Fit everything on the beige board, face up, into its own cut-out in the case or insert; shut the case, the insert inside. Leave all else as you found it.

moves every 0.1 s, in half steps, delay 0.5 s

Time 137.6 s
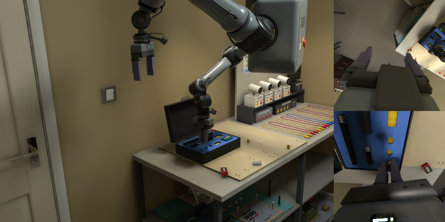C516 R540669672501600500583500445013e586566721 L475562585500600500545500589094e508475520

hold
R500500500
hold
hold
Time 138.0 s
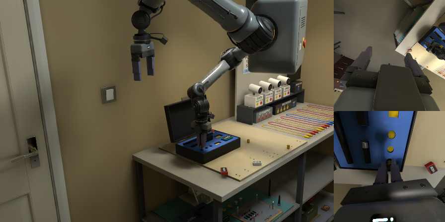C516 R538673670500600500583500445013e584569717 L475562585500600500545500589094e508475520

R500502500
R501504498
R503508500
R502510501
R500510500
R498510499
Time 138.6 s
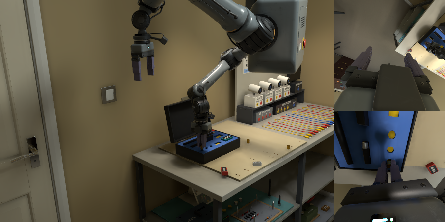C516 R538674670500600500583500445013e584569717 L475562585500600500545500589094e508475520

R500512500
R500510500500500500510
hold
R500500500
